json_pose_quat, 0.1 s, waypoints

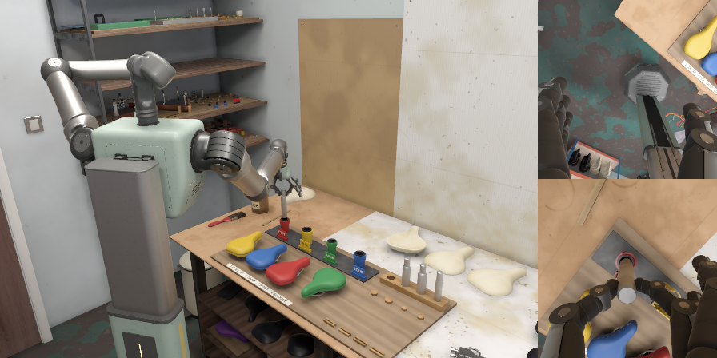R 741 -215 222, 18 0 -98, 22 -98 4, 14, tips 0 -17 144, 23 79 145, 0 14 146, -23 79 145. L 451 264 537, 0 0 -100, 0 -100 0, 126, tips 0 76 145, 23 -74 147, 0 -74 147, -23 -74 147. Base. Camera -1139 -769 1059, 88 29 -36, 29 -95 -5
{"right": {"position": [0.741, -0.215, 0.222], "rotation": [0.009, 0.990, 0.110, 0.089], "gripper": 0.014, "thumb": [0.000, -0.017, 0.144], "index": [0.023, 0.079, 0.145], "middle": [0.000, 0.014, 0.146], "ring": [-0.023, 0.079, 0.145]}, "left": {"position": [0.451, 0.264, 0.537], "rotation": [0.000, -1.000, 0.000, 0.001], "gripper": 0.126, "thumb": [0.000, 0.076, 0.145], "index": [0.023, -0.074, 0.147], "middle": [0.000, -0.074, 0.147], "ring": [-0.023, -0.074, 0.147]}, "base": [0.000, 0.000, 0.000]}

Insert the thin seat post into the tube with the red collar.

{"right": {"position": [0.741, -0.215, 0.214], "rotation": [0.010, 0.990, 0.110, 0.087], "gripper": 0.000, "thumb": [0.000, 0.008, 0.131], "index": [0.023, 0.079, 0.144], "middle": [0.000, -0.024, 0.122]}, "left": {"rotation": [0.001, -1.000, 0.000, 0.001]}}
